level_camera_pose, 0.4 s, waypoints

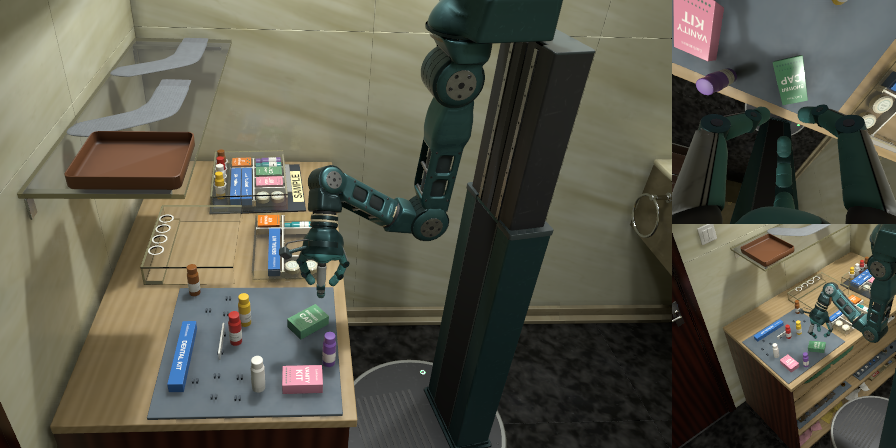R 0 870 1015, 0 100 1, 3 -1 100, 39, tips 0 -28 152, 24 14 152, -24 14 152. Base. Camera 1014, 2 57 82, 100 -4 0
R500718504500600501503499600039t500500500i500500500m500500500 B500500500

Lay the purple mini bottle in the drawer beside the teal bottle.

R505720479500600500452500588040t500499500i501501500m499501500
